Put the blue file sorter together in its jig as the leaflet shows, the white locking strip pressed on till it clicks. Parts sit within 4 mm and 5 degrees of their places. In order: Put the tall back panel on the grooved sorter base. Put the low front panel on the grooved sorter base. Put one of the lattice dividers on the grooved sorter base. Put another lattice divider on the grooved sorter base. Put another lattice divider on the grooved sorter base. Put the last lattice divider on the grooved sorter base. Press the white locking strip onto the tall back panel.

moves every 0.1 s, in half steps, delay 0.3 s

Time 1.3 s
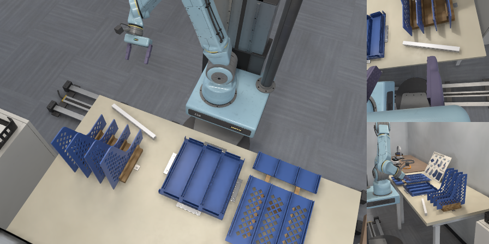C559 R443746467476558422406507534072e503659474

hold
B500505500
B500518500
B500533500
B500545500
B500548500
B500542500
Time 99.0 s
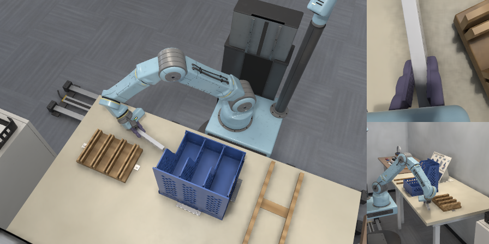C559 R452808414552575459439499421017e489721438

R533408468501496499500
R537410461501494499500
R538408459
R540410460499496499500
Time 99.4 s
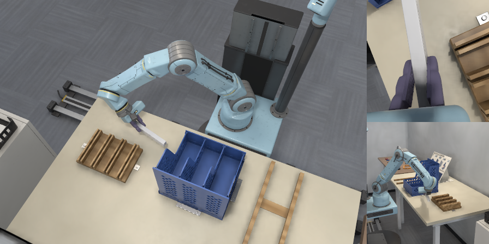C559 R457788410553575460441499420017e501711438

R540410460499494499500
R540412458501494499500
R542414455501496499500
R546420450500494500500
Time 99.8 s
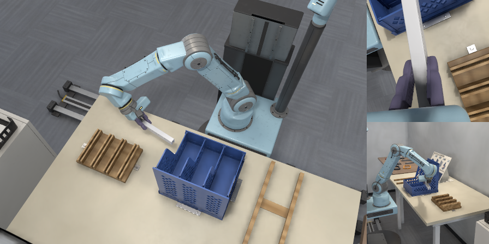C559 R465770402554575462443499418017e510705438

R552428447500494500500
R557436441501494499500
R560444436501492499500
R560452430500492497500
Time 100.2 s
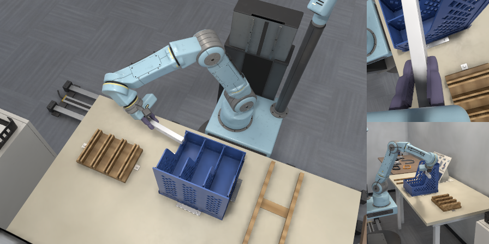C559 R476750390556575465447500415017e522699437

R558458426499494499500
R554466419500494500500
R549472415500492500500
R544478407501492499500
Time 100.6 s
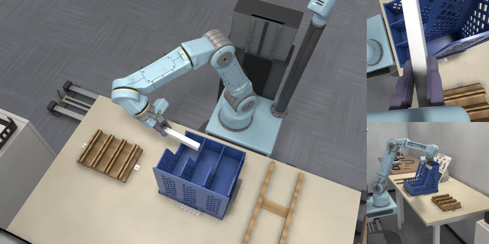C559 R487741378559574468451501413017e527698435

R538482404501494499500
R535486401500496500500
R535488401499496499500
R531494408499494499500
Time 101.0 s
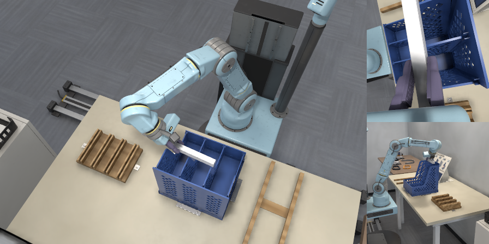C559 R498735358561575473456503410017e528699428

R526504423
R515518454500498500500
R505528483
R499520499
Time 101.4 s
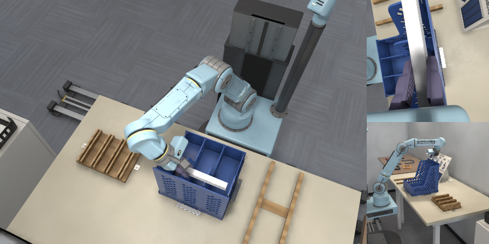C559 R505733338562574475460503408017e525705414

R499508501
hold
hold
hold
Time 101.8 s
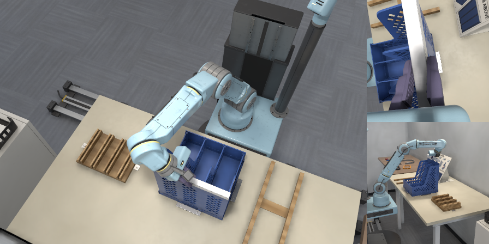C559 R507737334562574475460503408017e524708410

R499504501
R500510503
R501512501
R501510501499498499500
R500510500
R500512500500500500500
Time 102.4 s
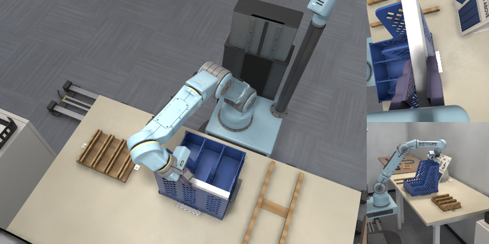C559 R506738334562574475460503408017e525707410

R501512501
R502508504
R502506504499500501500
R502506507496500502500
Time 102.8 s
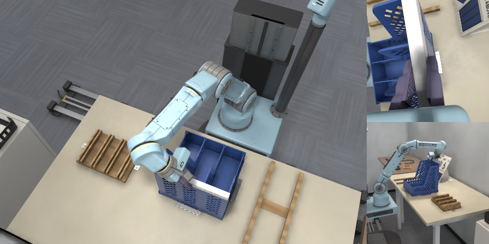C559 R506741334563574475461503408017e524707410

R505504510496500502500
R503502511496500502500
R503502508
R500504506499500501500
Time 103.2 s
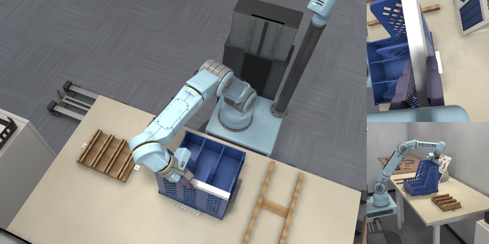C559 R507742335562574474461501408017e526706412

R500506503
R501508501
R500508500
R500508500
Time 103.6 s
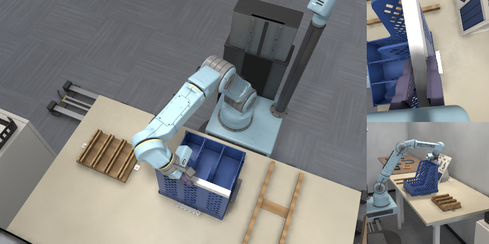C559 R507743337561574473461499408017e527705414

R500508500
R500510500
R500512500
R500500500
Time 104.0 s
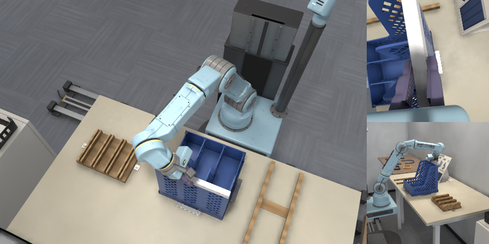C559 R508744337561574472460498408017e527704414

hold
R499500501
hold
hold
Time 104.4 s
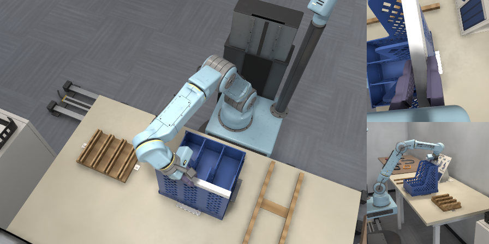C559 R508745337561574472460498408017e527704414

hold
R499500501500500500510
R499500501500500500507
hold
hold
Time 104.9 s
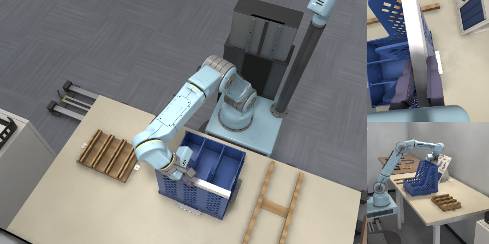C559 R508745337561574472460498408019e527704414

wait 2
R499498499
R499490499
R499480499
R500468497
R500460500
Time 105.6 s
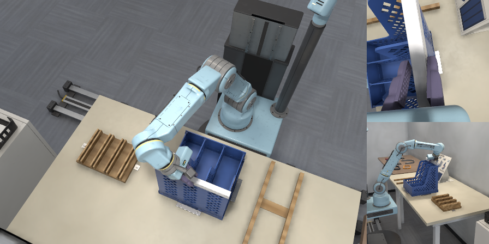C559 R507744337561574472460498408025e527705414

R505450510
R511446524
R518440542
R525434559
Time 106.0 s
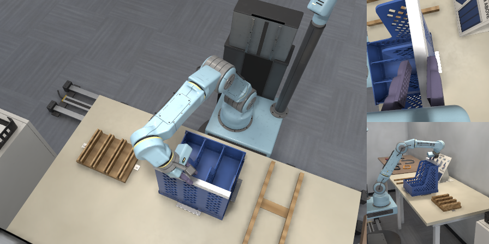C559 R507737337561574472460498408025e527704415

R526434563
R526440557
R518456542
R512470528
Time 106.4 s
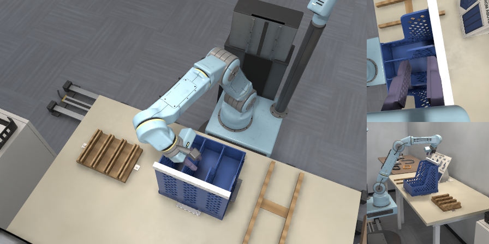C559 R511725345561574472460498408025e531700421

R505488513
hold
R500500500
hold
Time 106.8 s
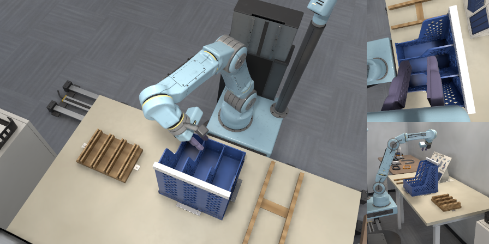C559 R515715355561574472460498408025e536697428

hold
hold
hold
hold
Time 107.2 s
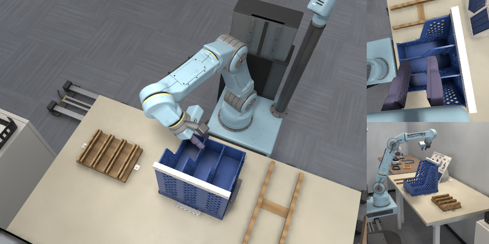C559 R515715355561574472460498408025e536696429

hold
hold
hold
hold
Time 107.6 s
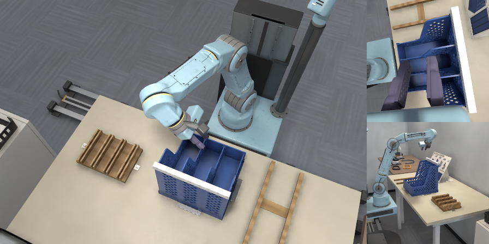C559 R515715355561574472460498408025e536696429

done
